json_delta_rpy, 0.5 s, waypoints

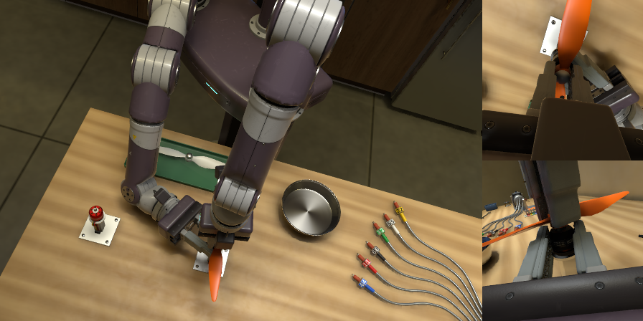R 330 364 935, -26 96 12, 96 27 0, 28. L 330 365 968, 0 0 -100, 77 -63 0, 19. Base. Camera 601 551 1795, -44 -32 -84, -78 59 18

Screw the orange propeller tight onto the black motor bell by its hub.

{"right": {"position": {"x": 0.1, "y": 0.5, "z": -0.1}, "rotation": {"roll": -0.1, "pitch": 0.3, "yaw": 0.1}, "grip": 0.19}, "left": {"position": {"x": 0.4, "y": -0.2, "z": -1.2}, "rotation": {"roll": -0.1, "pitch": 0.0, "yaw": -63.6}, "grip": 0.00}}
